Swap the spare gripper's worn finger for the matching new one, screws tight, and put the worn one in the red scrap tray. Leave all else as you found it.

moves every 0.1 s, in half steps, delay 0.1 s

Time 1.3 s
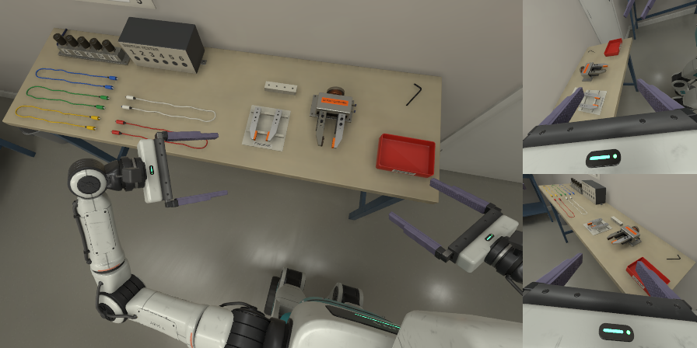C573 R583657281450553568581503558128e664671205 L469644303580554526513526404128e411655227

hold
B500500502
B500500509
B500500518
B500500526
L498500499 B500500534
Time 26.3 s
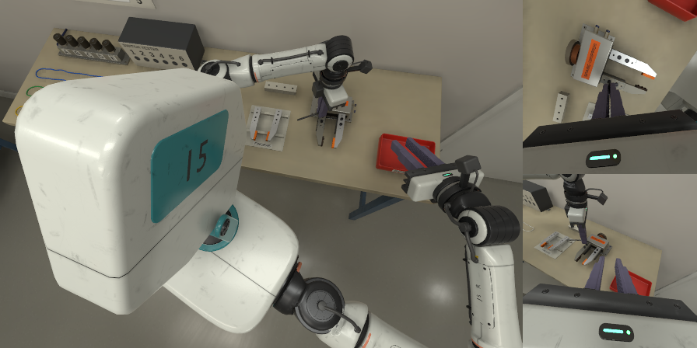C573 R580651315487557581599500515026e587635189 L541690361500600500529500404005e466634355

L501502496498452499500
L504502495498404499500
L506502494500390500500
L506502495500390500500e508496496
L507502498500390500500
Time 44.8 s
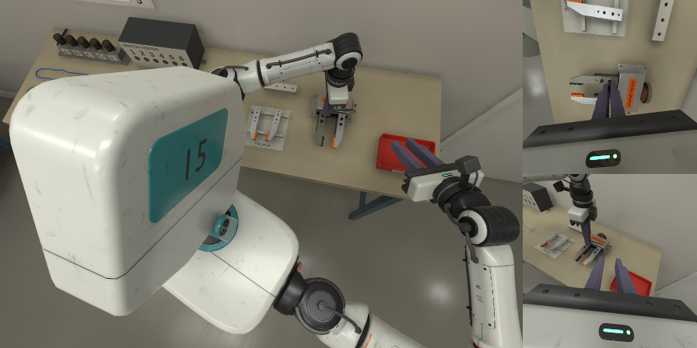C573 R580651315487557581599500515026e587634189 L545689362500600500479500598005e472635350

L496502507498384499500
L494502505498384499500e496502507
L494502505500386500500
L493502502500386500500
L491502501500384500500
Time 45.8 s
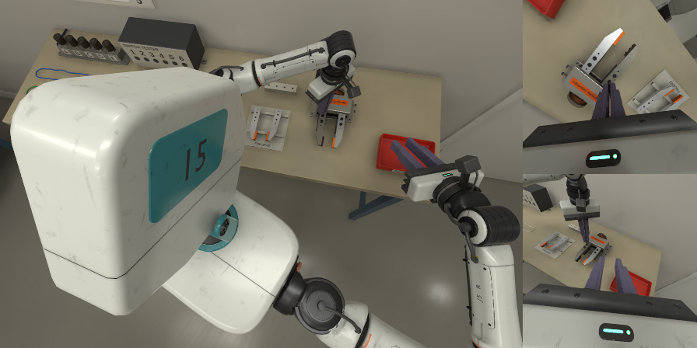C573 R580651315487557581599500515026e587634189 L541689363500600501427500432005e469638353

L499502496498434499500
L501502498500478500500
hold
hold
L502494501500516500500
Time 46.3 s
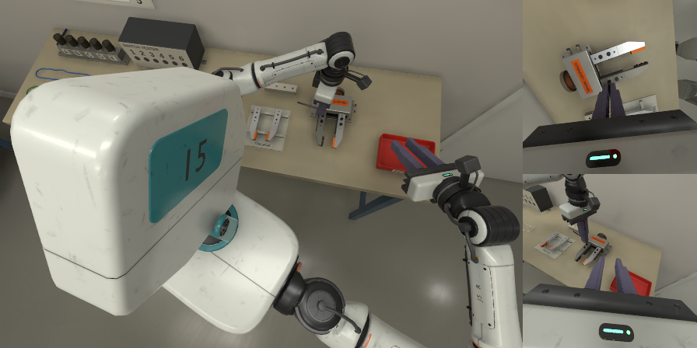C573 R580651315487557581599500515026e587634189 L541689362500600500460500408005e469640353

L502486501500536500500
L503486503500568500500
L505494506500598500500e503484499
L506500506500610500500
L507500504500612500500
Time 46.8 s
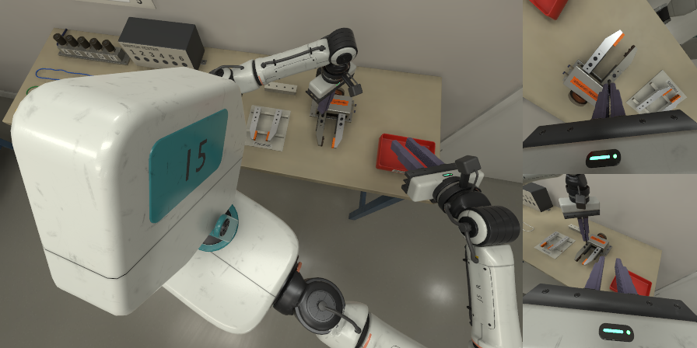C573 R580651315487557581599500515026e587634189 L542687363500600500414500448005e469638352

L508500500500612500500
L508500500500612500500
Re502500501 L509500499500612500500e506486495
L508500496500612500500
L506500495500610500500
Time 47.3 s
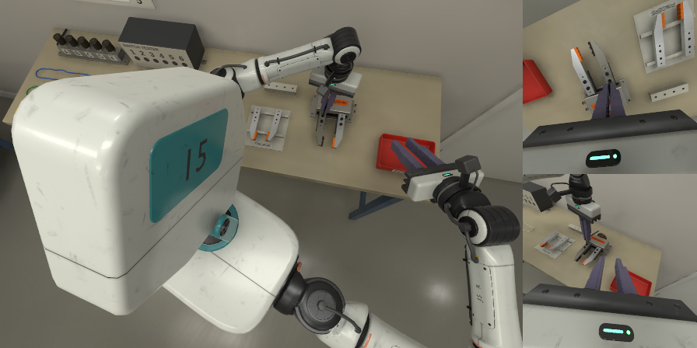C573 R580651315487557581599500515026e587634189 L544687363500600500414500552005e471635351

L504500493500610500500
L504498493500612500500
L502498492500612500500
L500500492500612500500e493494502
L498502493501612498500e493494508
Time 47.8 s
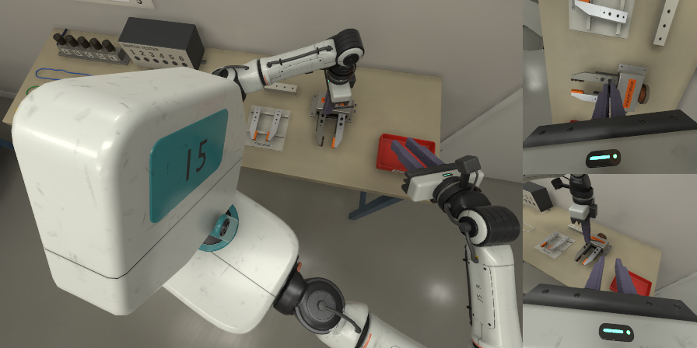C573 R580651315487557581599500515026e587634189 L545687361500600499505501600005e472634350

L495500494500612500500
L495500494500612500500
L495500494500612500500
L493500496500612500500
L492500498500612500500e487496508
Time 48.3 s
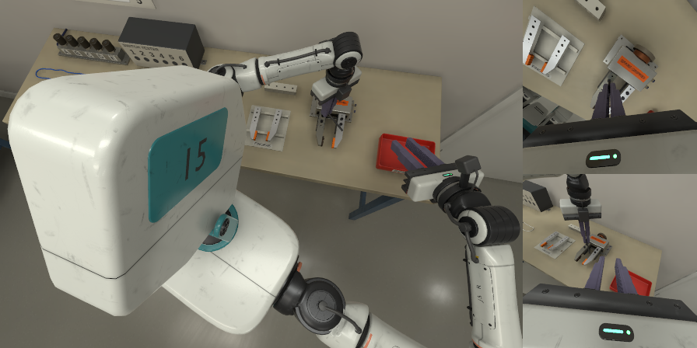C573 R580651315487557581599500515026e587634189 L544687359500600500591500542005e471634351

L492500500500612500500e487496508
L491500501500612500500e491496508
L493500502500612500500e489500507
L494498505500612500500
L494502506500602500500
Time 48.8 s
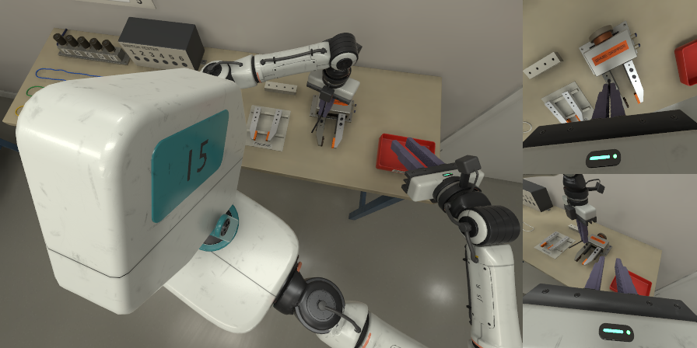C573 R580651315487557581599500515026e587635189 L541687359500600500580500439005e468633353

L496508505500562500500
L500514500500514500500
L503510497500456500500
L506504495500412500500e503496497
L508502496500394500500
